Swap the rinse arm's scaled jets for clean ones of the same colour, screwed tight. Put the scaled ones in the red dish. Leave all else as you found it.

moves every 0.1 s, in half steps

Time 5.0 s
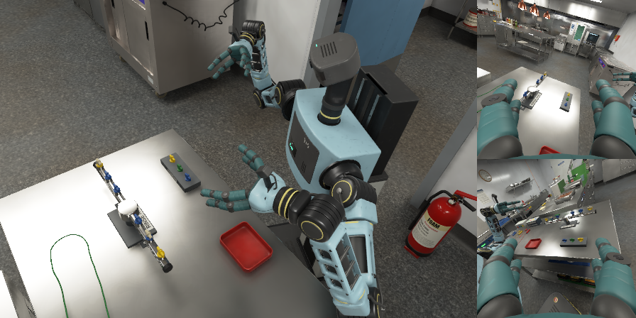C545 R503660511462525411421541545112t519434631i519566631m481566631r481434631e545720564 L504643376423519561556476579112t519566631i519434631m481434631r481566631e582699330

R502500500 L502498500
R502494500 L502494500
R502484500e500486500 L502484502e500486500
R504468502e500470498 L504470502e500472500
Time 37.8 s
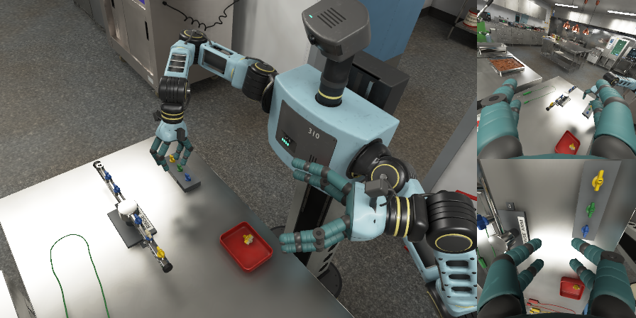C545 R463691433497597475576518563042t519471631i519529631m481529631r481471631e474646522 L530612333405519525520476595112t519566631i519434631m481434631r481566631e620668322

R486552623500506466500
R489550605500504470500
R490548584500504477500
R495544554501502485500
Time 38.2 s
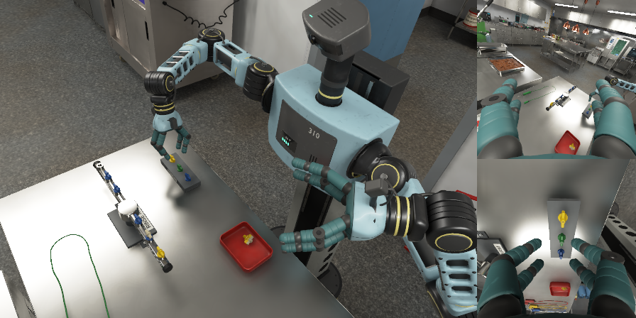C545 R461700453515595474580504560042t519471631i519529631m481529631r481471631e488650535 L530612334405519525520476595112t519566631i519434631m481434631r481566631e620668322

R498538529
R500524511501500496500
hold
hold
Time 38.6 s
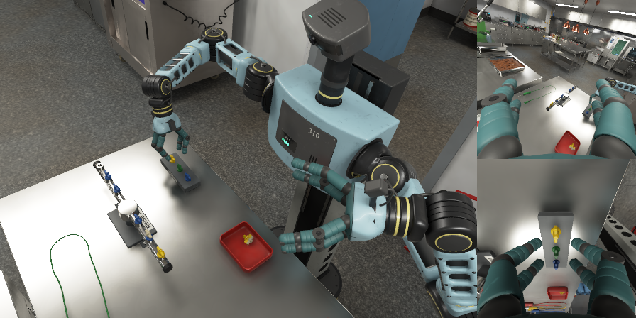C545 R461705456519595475580500560042t519471631i519529631m481529631r481471631e490651536 L530612333405519525520476595112t519566631i519434631m481434631r481566631e620668322

hold
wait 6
R503500499
hold
hold
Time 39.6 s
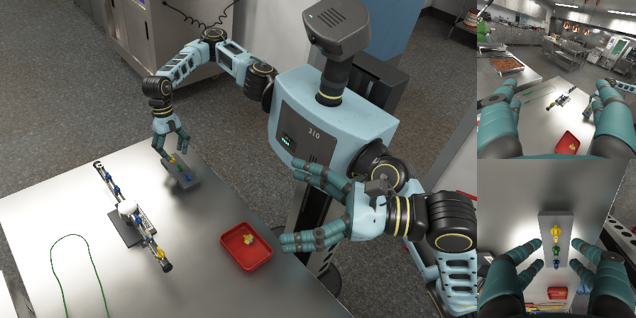C545 R461705456519595475580500560042t519471631i519529631m481529631r481471631e490651536 L530612333405519525520476595112t519566631i519434631m481434631r481566631e620668322

R502498501
hold
R501500503t500505500i500496500m500495500r500505500
R496514505
R491526507502502501500t500505500i500496500m500495500r500505500
R492532505t500505500i500496500m500495500r500505500
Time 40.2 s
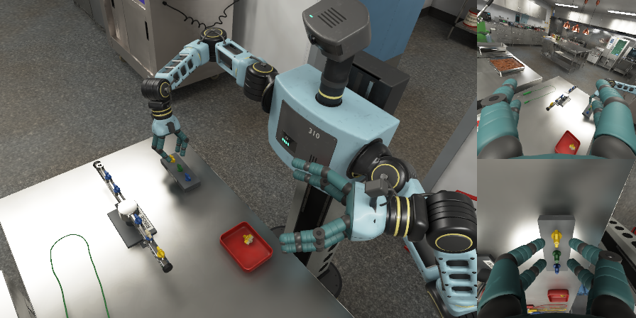C545 R460708457518595475580500560033t519476631i519526631m481524631r481476631e490651536 L530612333405519525520476595112t519566631i519434631m481434631r481566631e620668322

R496530505t500505500i500496500m500495500r500505500
R501518503t500505500i500496500m500495500r500505500
Rt500505500i500496500m500495500r500505500
R502500501t500505500i500496500m500495500r500505500
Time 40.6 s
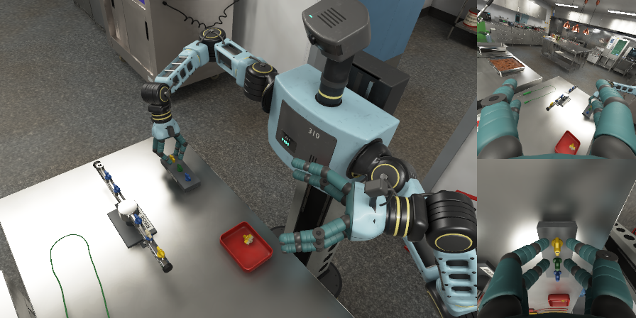C545 R459712457518595475580500559022t519483631i519521631m481518631r481482631e489651535 L530612333405519525520476595112t519566631i519434631m481434631r481566631e620668322

Rt500505500i500496500m500495500r500505500
R502500501t500505500i500496500m500495500r500505500
Rt500505500i500496500m500495500r500505500
Rt500505500i500496500m500495500r500505500
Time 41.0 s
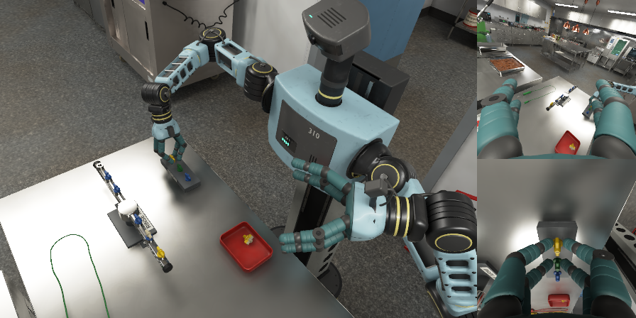C545 R459712457518595475580500559013t519488631i519517631m481513631r481487631e489651535 L530612333405519525520476595112t519566631i519434631m481434631r481566631e620668322

Rt500505500i500496500m500495500r500505500
Rt500505500i500496500m500495500r500505500
Rt500505500i500496501m500495500r500505500
Rt500501500i500496500m500495500r500505500
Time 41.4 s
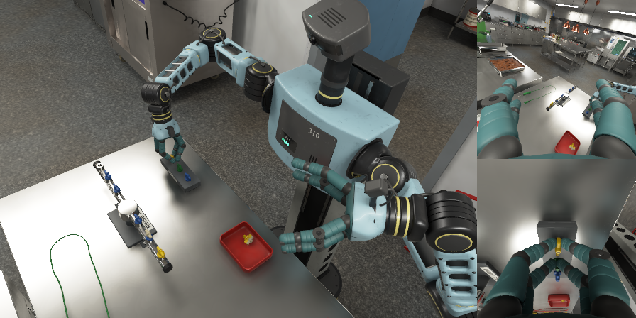C545 R459712457518595475580500559004t519494632i519513631m481508631r481493631e489651535 L530612333405519525520476595112t519566631i519434631m481434631r481566631e620668322

R502498501t500504498i500494498m500494497r500506497
R502494501t500509495i500487494m500487493r500512493
R502490501t500513493i500482490m500482489r500518489
R502482501r500517490
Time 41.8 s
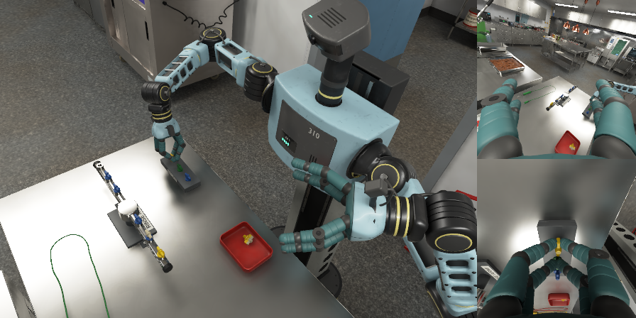C545 R459711457518595475580500559000t519495630i519512630m481505630r481495630e489651536 L530612333405519525520476595112t519566631i519434631m481434631r481566631e620668322

R502478501t500512494i500482491m500482490r500517491
R502472501
R502472501
R502480501e503506499
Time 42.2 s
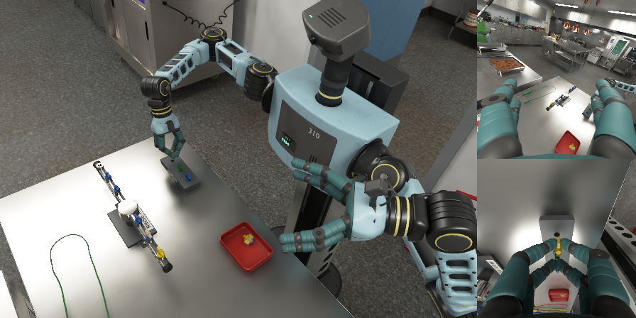C545 R460706457518595475580500559000t519495630i519512630m481505630r481495630e490650536 L530612333405519525520476595112t519566631i519434631m481434631r481566631e620668322

hold
hold
R501498503
hold
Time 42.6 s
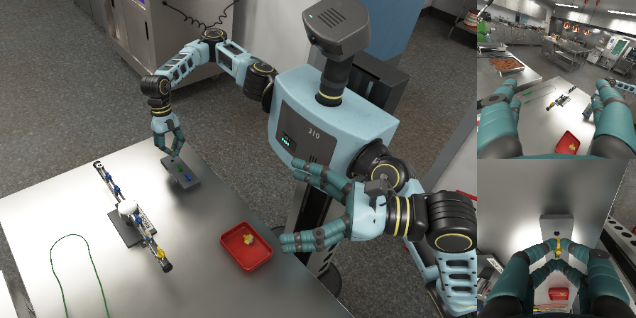C545 R459705457518595475580500559000t519495630i519512630m481505630r481495630e490651536 L530612333405519525520476595112t519566631i519434631m481434631r481566631e620668322

R500494500
R495470496500500504500
R486442491503500510500
R462420477507500526500
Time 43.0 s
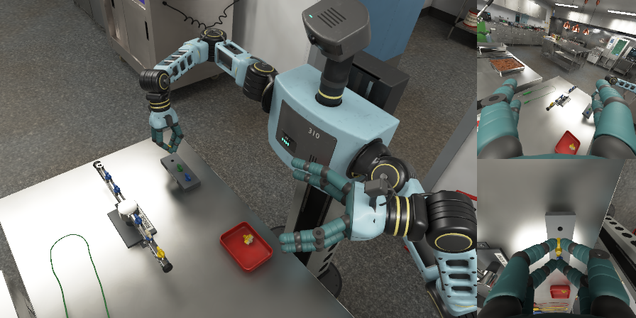C545 R458700456516596476580502559000t519495630i519512630m481505630r481495630e489651535 L530612333405519525520476595112t519566631i519434631m481434631r481566631e620668322

R435412463513502541500
R409416451514502548500
R395428444513502545500
R383452437507498528500e429470420
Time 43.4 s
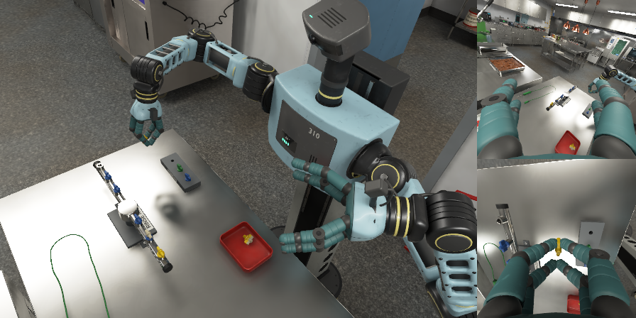C545 R440684447488598485578519560000t519495630i519512630m481505630r481495630e478647526 L530612333405519525520476595112t519566631i519434631m481434631r481566631e620668322

R375476434500496506500e431470410
R372494437493494478500e434470397
R376504443490492458500
R396516453488492453500
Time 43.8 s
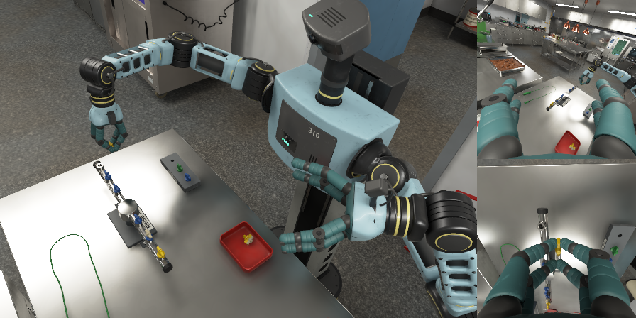C545 R417683436505598481577508563000t519495630i519512630m481505630r481495630e465641507 L530612333405519525520476595112t519566631i519434631m481434631r481566631e620668322

R420530462487494459500
R455540479491498478500
R481540493495500492500
R497528501
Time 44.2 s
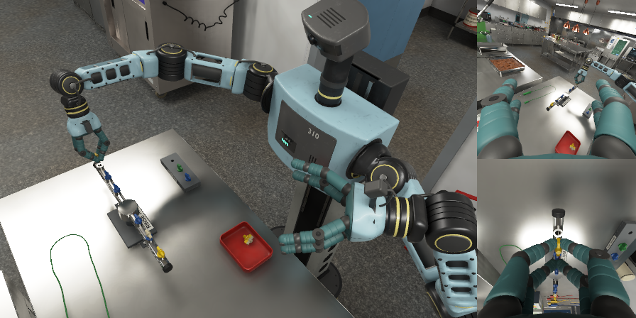C545 R409689432520595477577499564000t519495630i519512630m481505630r481495630e460643490 L530612333405519525520476595112t519566631i519434631m481434631r481566631e620668322

R501512503
hold
hold
hold
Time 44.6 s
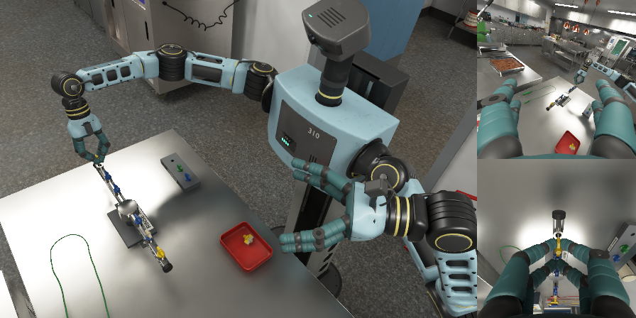C545 R409690432520595477577500564000t519495630i519512630m481505630r481495630e460644491 L530612333405519525520476595112t519566631i519434631m481434631r481566631e620668322

R501506503501500498500
R501514503499500497500
R501516503
R502514501
